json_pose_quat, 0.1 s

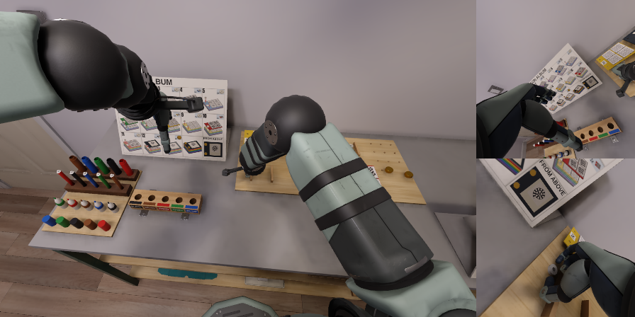R 595 -150 805, 6 -2 -100, 97 -22 6, 19, tips 13 18 89, 14 61 91, 5 37 62, -8 34 56. L 475 62 1153, 0 0 -100, -100 0 0, 81, tips 13 10 103, 18 -89 104, 3 -89 105, -11 -90 102. Base. Camera 128 -16 1458, 62 -13 -77, -21 -98 0
{"right": {"position": [0.595, -0.150, 0.805], "rotation": [0.026, 0.780, 0.625, 0.019], "gripper": 0.019, "thumb": [0.013, 0.018, 0.089], "index": [0.014, 0.061, 0.091], "middle": [0.005, 0.037, 0.062], "ring": [-0.008, 0.034, 0.056]}, "left": {"position": [0.475, 0.062, 1.153], "rotation": [0.000, -0.707, 0.707, 0.000], "gripper": 0.081, "thumb": [0.013, 0.010, 0.103], "index": [0.018, -0.089, 0.104], "middle": [0.003, -0.089, 0.105], "ring": [-0.011, -0.090, 0.102]}, "base": [0.000, 0.000, 0.000]}

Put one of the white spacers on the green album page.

{"right": {"position": [0.594, -0.150, 0.802], "rotation": [0.025, 0.780, 0.626, 0.019], "gripper": 0.018, "thumb": [0.014, 0.018, 0.090], "index": [0.014, 0.060, 0.091], "ring": [-0.008, 0.034, 0.055]}, "left": {"position": [0.476, 0.061, 1.153], "rotation": [0.000, -0.707, 0.707, 0.001]}}
